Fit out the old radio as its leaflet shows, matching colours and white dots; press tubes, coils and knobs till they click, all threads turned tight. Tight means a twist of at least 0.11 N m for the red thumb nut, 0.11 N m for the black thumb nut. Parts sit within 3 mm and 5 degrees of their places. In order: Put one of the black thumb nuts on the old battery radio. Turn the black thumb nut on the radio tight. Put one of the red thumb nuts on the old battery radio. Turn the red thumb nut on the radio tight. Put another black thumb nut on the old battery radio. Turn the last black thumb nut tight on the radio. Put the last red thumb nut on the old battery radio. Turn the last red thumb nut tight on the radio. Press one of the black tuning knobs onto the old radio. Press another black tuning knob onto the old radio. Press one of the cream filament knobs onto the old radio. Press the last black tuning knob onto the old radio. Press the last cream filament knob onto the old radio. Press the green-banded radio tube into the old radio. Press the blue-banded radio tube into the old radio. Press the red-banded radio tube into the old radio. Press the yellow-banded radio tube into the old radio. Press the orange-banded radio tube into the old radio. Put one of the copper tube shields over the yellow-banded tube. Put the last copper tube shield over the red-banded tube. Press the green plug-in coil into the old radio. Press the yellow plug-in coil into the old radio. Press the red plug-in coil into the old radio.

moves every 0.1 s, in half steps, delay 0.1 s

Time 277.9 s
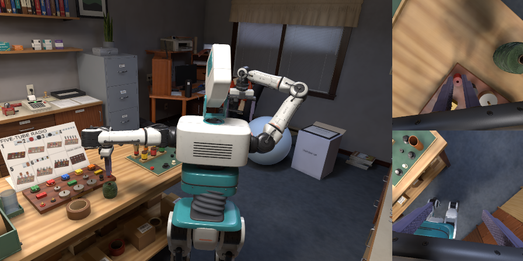C522 R568623604500600500600500494128e630570564 L383710583500600500509500400022e393621512

L500502500500606500500
L500502500500608500500e500502500
L500502500500608500500
L500502500500606500500
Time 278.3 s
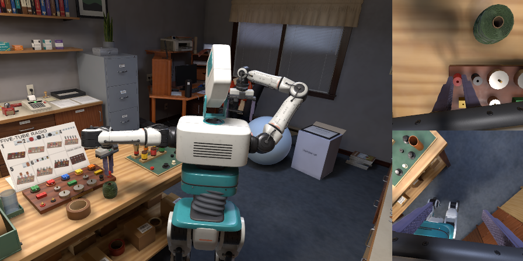C522 R568623604500600500600500494128e630570564 L383710583500600500439500421022e393621512

L500502500500606500500e500502500
L500502500500606500500
L500502500500606500500
L500502500500608500500e498504504
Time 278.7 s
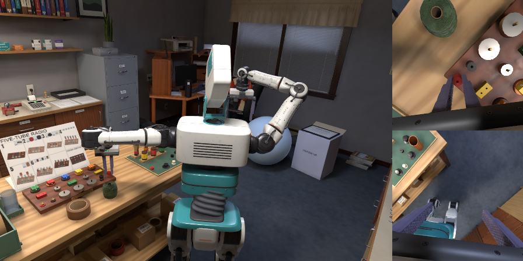C522 R568623604500600500600500494128e630571564 L383710583500600500401500489022e393621512

L500502502500608500500
L500502502500606500500
L500502500500606500500e500502500
L500502500500606500500
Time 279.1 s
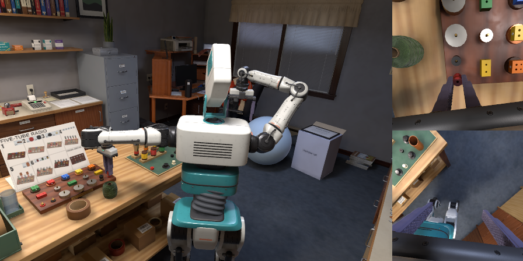C522 R568623604500600500600500494128e630570564 L383710583500600500424500565022e393621512

L500502500500606500500
L500502500500608500500e500498500
L500502500500608500500
L500502500500606500500e500500500
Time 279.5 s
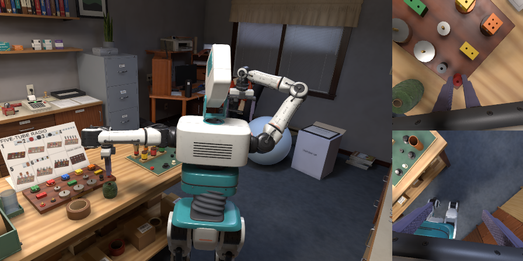C522 R568623604500600500600500494128e630570564 L383710583500600500496500600022e393621512

L500502500500606500500
L500502500500606500500e500504498
L500502500500606500500
L500502500500600500500
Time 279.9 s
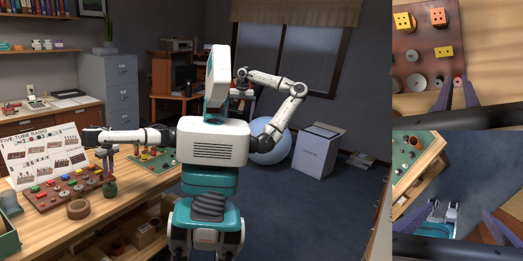C522 R568623604500600500600500495128e630570564 L383710583500600500570500572022e393621512

L500502500500562500500
hold
hold
L500502500500500500500
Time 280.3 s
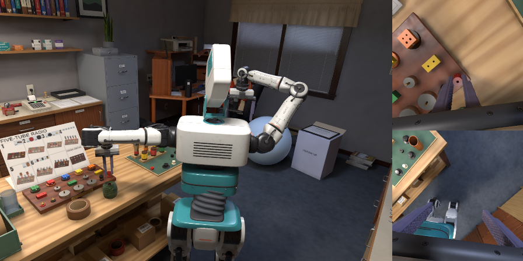C522 R568623604500600500600500494128e630570564 L383710583500600500595500532022e393620512

L500502500500500500510
hold
hold
hold
hold
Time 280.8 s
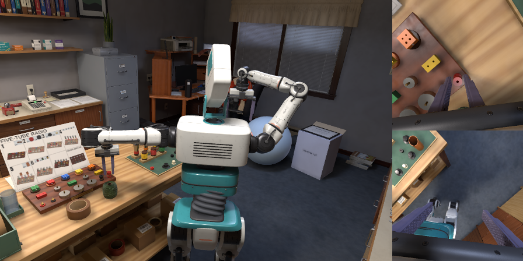C522 R568623604500600500600500494128e630570564 L383711583500600500595500532032e393620512

hold
L500498500500492500500
L500498500500454500500e500506500
L500500500500414500500
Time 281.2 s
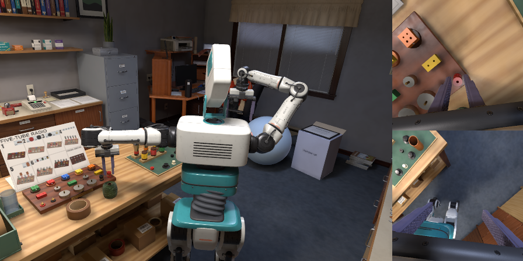C522 R568623604500600500600500494128e630570564 L383710583500600500592500538032e393620512

L500500500500396500500e500502500
L500500500500392500500
L500500500500392500500e500502500
L500500500500394500500
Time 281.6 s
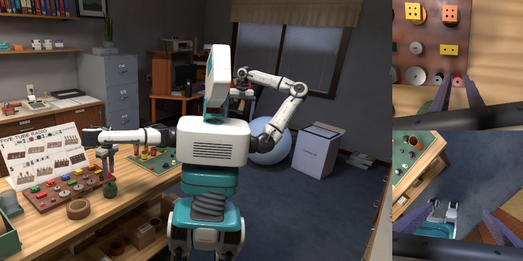C522 R568623604500600500600500494128e630570564 L383710583500600500538500592032e393621512

L500500500500394500500e500502500
L500500500500392500500
L500500500500392500500e500502500
L500500500500392500500
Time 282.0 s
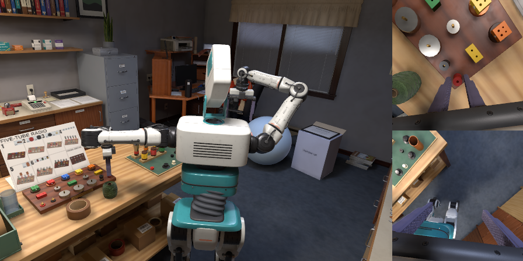C522 R568623604500600500600500494128e630570564 L383710583500600500458500591032e393621512

L500500500500392502500e500504500
L500500500500392500500
L500500500500392500500
L500500500500394500500e500500500
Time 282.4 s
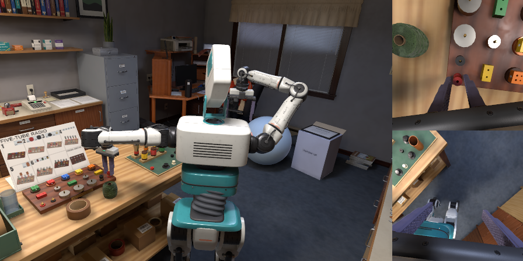C522 R568623604500600500600500494128e630570564 L383710583500600500405500531032e393621512

L500500502500394500500
L500500500500392500500e501504494
L500500500500392502500
L500500500500392502500e500502500
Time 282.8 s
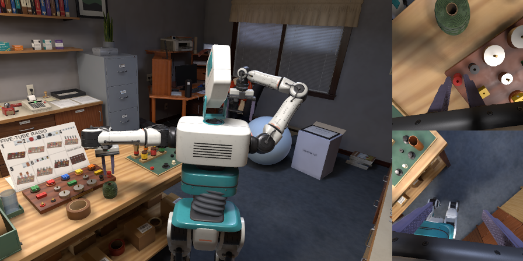C522 R568623604500600500600500494128e630571564 L383710583500600500413500452032e393621512

L500500500500392500500
L500500500500394500500e500504498
L500500500500394500500
L500500500500392500500
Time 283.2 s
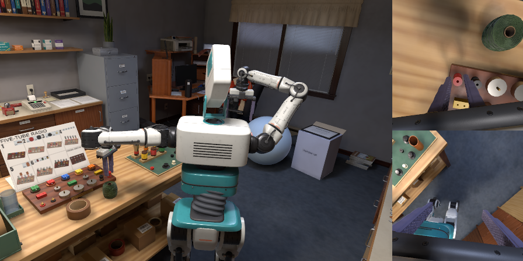C522 R568623604500600500600500494128e630570564 L383710584500600500475500403032e393622512

L500502500500392500500e500500500
L500500500500392500500
L500500500500392500500e500506498
L500500500500392500500
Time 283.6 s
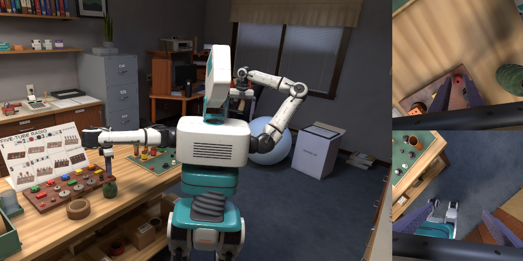C522 R568623604500600500600500494128e630571564 L383710583500600500555500416032e393622512

L500500500500394500500
L500500500500400500500e500502500
L500500500500438500500
hold
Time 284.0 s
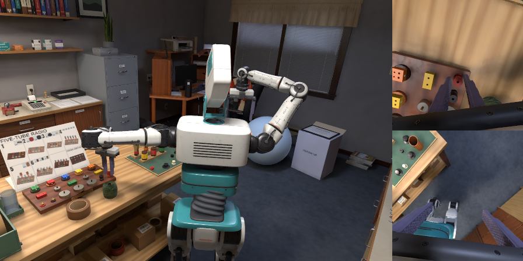C522 R568623604500600500600500494128e630570564 L383710584500600500597500477032e393622512

L500500500500498500500
hold
L500500500500500500487
hold
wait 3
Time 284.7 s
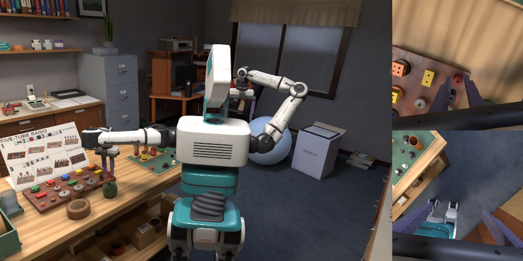C522 R568623604500600500600500494128e630570564 L383710583500600500598500480032e393622512

hold
L500500500500508500500
L500500500500546500495
L500500500500586500500e500500500
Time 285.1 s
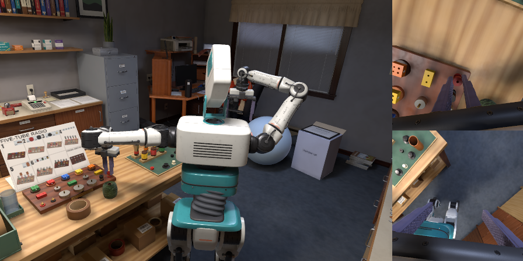C522 R568623604500600500600500494128e630570564 L383711583500600500597500478023e393622512

L500500500500604500500
L500500500500608500500
L500500500500608500500e500504498
L500500500500606500500
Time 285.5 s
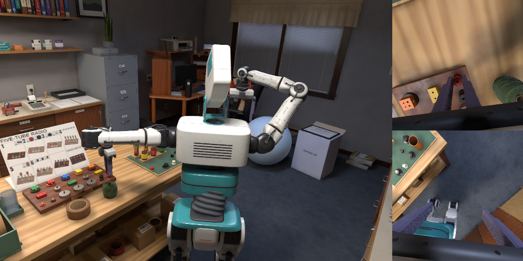C522 R568623604500600500600500494128e630571564 L383711583500600500558500418023e393621512

L500500500500606500500
L500500500500608500500e500500500
L500500500500608500500
L500500500500608500500
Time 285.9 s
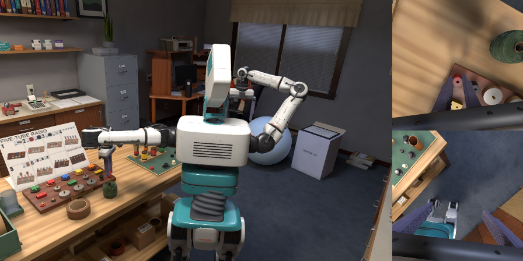C522 R568623604500600500600500494128e630570564 L383711583500600500480500402023e393622512

L500500500500608500500e500498500
L500500500500608500500
L500500500500608500500e500502500
L500500502500608500500
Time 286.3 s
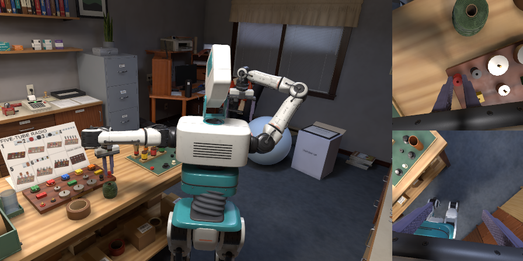C522 R568623604500600500600500494128e630571564 L383711583500600500414500448023e393621512

L500498502500608500500e500504498
L500498500500608500500
L500498500500608500500
L500498502500606500500e500502498
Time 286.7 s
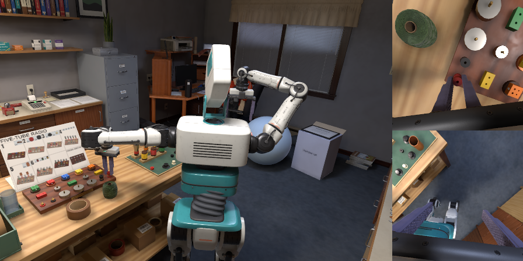C522 R568623604500600500600500494128e630570564 L383711583500600500404500528023e393621512

L500498502500606500500
L500498502500608500500
L500498500500608500500e500498500
L500498500500608500500
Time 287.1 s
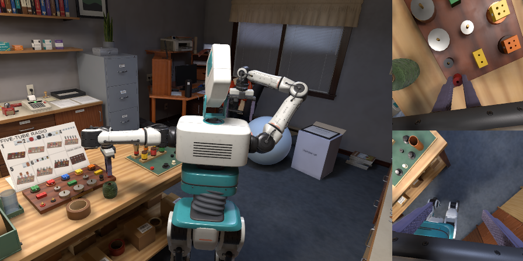C522 R568623604500600500600500494128e630570564 L383711583500600500455500589023e393621512

L500498500500608500500e500502500
L500498500500608500500
L500498500500608500500
L500498500500608500500e500502500
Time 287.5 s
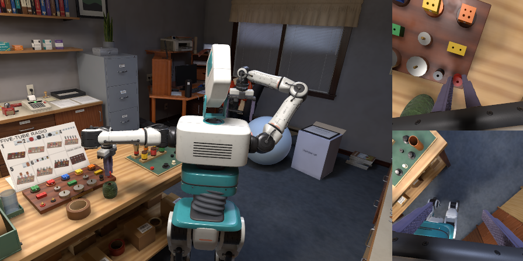C522 R568623604500600500600500494128e630570564 L383711583500600500535500594023e393621512

L500498500500608500500
L500498500500600500500
L500498500500562500500
hold
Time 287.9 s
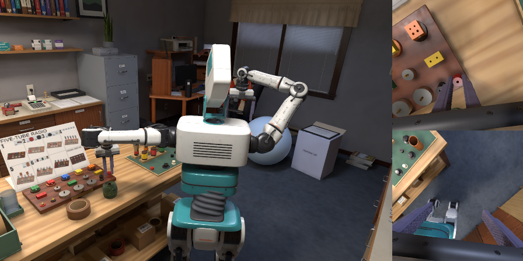C522 R568623604500600500600500494128e630570564 L383711583500600500592500540023e393620512

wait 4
L500496500
hold
hold
L500496500500500500510
L500496500500500500509
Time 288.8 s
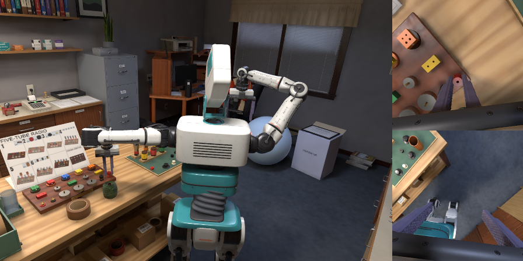C522 R568623604500600500600500494128e630570564 L383711583500600500595500532023e393620512

hold
hold
L500500500500476500500e500506500
L500500500500432500500
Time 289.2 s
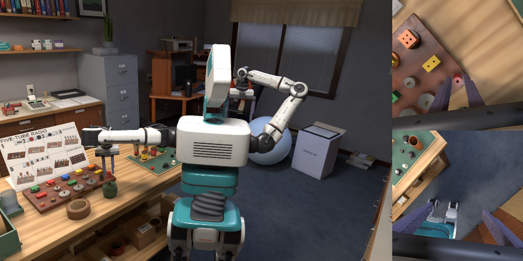C522 R568623604500600500600500494128e630570564 L383710583500600500594500534032e393620512

L500500500500402500500e500506498
L500500500500394500500
L500502500500392500500
L502502498500392500500e500504500
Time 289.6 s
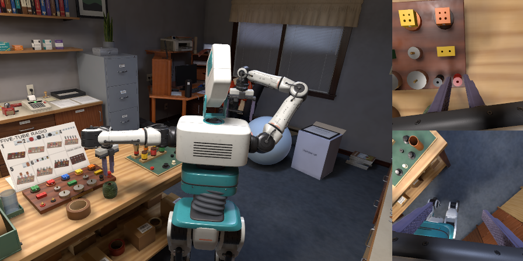C522 R568623604500600500600500494128e630570564 L383710583500600500548500588032e393621512

L502500500500394500500
L500500500502394500500
L500500500502392500500e502498496
L500500500500392500500
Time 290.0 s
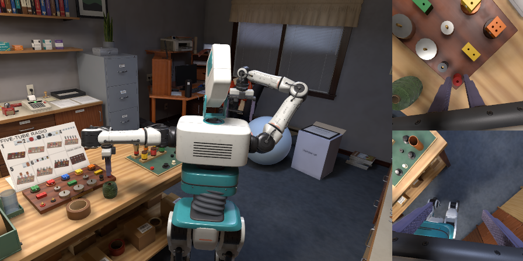C522 R568623604500600500600500494128e630570564 L383710583500600500468500595032e393621512

L500500500500392498500e500506498
L500500500500392500500
L500500500500392500500
L500500500500394500500e500500500
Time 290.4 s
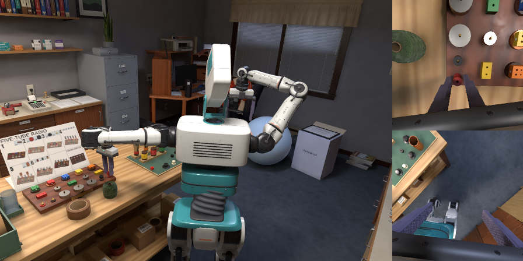C522 R568623604500600500600500494128e630570564 L383710583500600500409500541032e393621512

L500500500500394500500
L500500500500392500500e500504500
L500500500500392500500
L500500500500392500500
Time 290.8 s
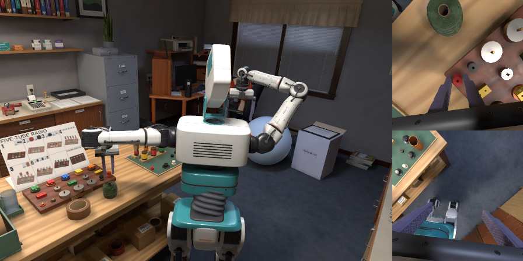C522 R568623604500600500600500494128e630570564 L383710583500600500408500461032e393621512

L500500500500392500500e500502500
L500500500500394502500
L500500500500394502500e500504500
L500500500500392500500
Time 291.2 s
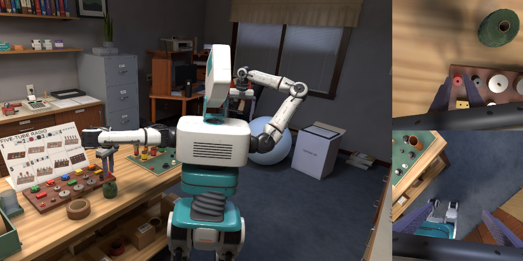C522 R568623604500600500600500494128e630570564 L383710583500600500466500406032e393621512

L500500500500392498500
L500500500500392500500e500506498
L500500500500392500500
L500500500500392500500
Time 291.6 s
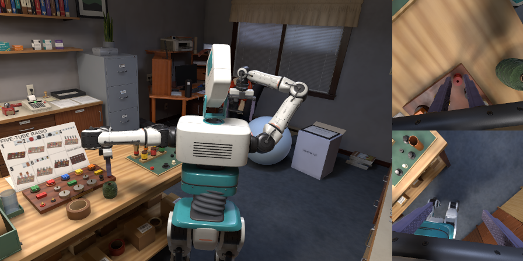C522 R568623604500600500600500494128e630570564 L383710584500600500546500411032e393622512

L500500500500392500500e500500500
L502498500500394500500
L500498500500418500500
L500500500500460500500
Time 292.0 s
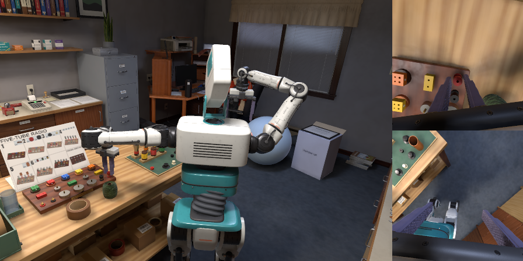C522 R568623604500600500600500494128e630571564 L383710583500600500596500471032e393622512

hold
hold
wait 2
L500502500
hold
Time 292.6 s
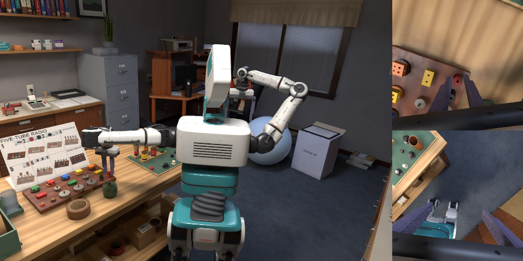C522 R568623604500600500600500494128e630570564 L383710583500600500598500480032e393621512

hold
hold
L500500500500500500487
hold
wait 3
